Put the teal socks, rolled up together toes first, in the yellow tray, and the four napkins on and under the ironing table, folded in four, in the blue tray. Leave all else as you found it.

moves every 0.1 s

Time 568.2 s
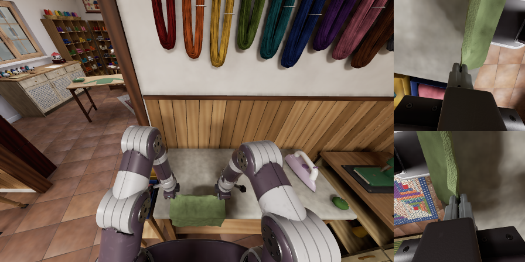C538 R530685338495600506499494600007e539564305 L464686338505600506500506400002e461560316

hold
hold
hold
hold
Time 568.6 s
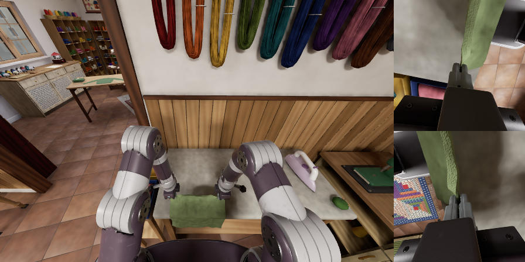C538 R530685338495600506499494600007e539564305 L464686338505600506500506400002e461560316

R502501500 L501501500
R501504509 L501503509
R501507518501500500500 L500507518501500500500
R502508523 L500508523
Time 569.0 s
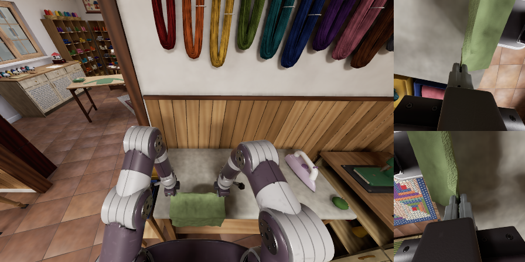C538 R530687344495600507499493600007e538566308 L464688344505600506500506400002e460562319

R502508524 L501507525
R502507524 L501507524502500500500
R502507522502500500500 L501507524
R501507522 L501506524
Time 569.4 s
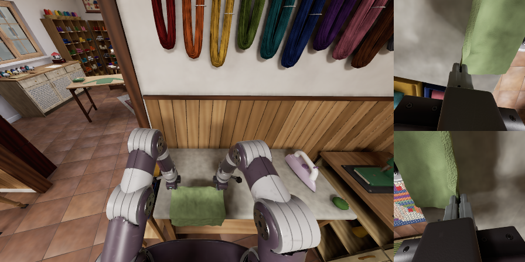C538 R530690355495600507499492600007e539572313 L464691355505600507500507400002e460567322

R501508523 L501506524
R501508524501501501500 L501507524502500500500
R501508524502501501500 L501507524
R501507525503500500500 L501507525503500500500
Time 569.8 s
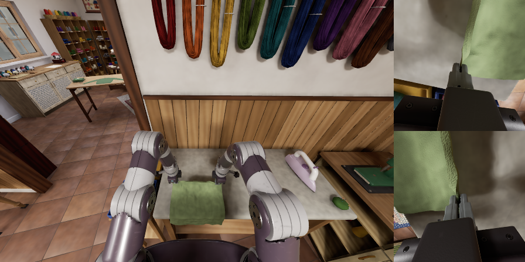C538 R530694366495599509500491600007e539578319 L464694365506599509500509400002e459573326

R501508526504500500500 L501508526504500501500
R501509526504500500500 L501509527504500501500
R502509527504500500500 L501508527504500500500
R502508527504500500500 L501508527504500500500
